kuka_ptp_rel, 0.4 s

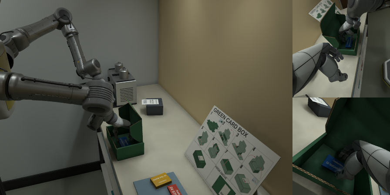R joints 78 30 -117 101 24 -59 122, 618 -23 868, 0 0 -100, 100 5 0, 53, tips 13 15 134, 25 84 135, 7 84 135, -12 85 131. L joints 99 62 -137 119 27 -10 78, 545 191 983, -17 4 -99, -67 73 14, 52, tips 13 -17 134, 25 -85 135, 6 -85 135, -12 -85 132. Torso joints 839. Base. Camera 376 -1119 1651, 29 85 -43, 95 -32 -1

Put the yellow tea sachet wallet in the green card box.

R: PTP_REL {A1 5.32, A2 6.21, A3 0.99, A4 14.55, A5 1.81, A6 -6.81, A7 1.46}
R: GRIP(75.5)
R: SET_thumb({thumb_x -1.2, thumb_y -6.6, thumb_z 0.0})
R: SET_index({index_x 0.0, index_y 8.8, index_z 0.0})
R: SET_middle({middle_x 0.0, middle_y 9.4, middle_z 0.1})
R: SET_ring({ring_x 0.0, ring_y 8.6, ring_z 0.1})
L: PTP_REL {A1 0.08, A2 -0.03, A3 -0.03, A4 0.03, A5 0.06, A6 -0.01, A7 0.01}
L: GRIP(51.9)
